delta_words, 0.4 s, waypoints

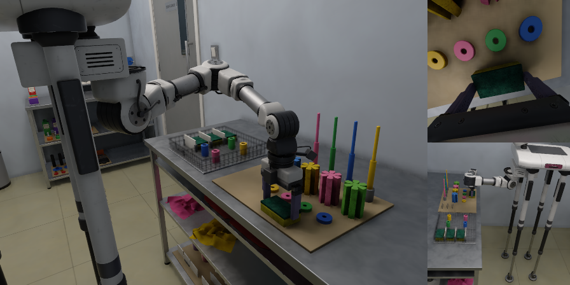R 158 428 683, 0 100 1, 47 0 -88, 103. Base. Camera 471, -2 33 94, 100 5 0

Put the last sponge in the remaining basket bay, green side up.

R right 0 tipaway 0 close 23
